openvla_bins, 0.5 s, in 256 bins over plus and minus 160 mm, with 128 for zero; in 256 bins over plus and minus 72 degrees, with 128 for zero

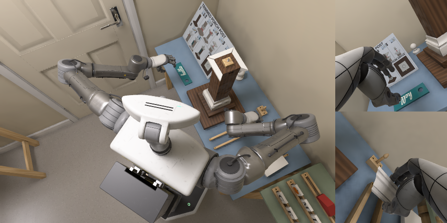R 500 71 1301, 35 50 79, 87 -48 -8, 40, tips 14 22 134, 25 78 135, 6 79 135, -11 80 131. L 7 -266 1325, 41 18 89, -82 51 27, 54, tips 13 -16 134, 25 -86 135, 6 -86 135, -11 -86 131. Base. Camera 1997, -8 -36 -93

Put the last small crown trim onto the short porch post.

135 70 64 148 100 101 63 128 128 128 128 128 128 128 128 128 128 128 128 128 128 128 128 128 128 132 128 128 128 128 128 128 128 128 128 128 128 128 128 128 128
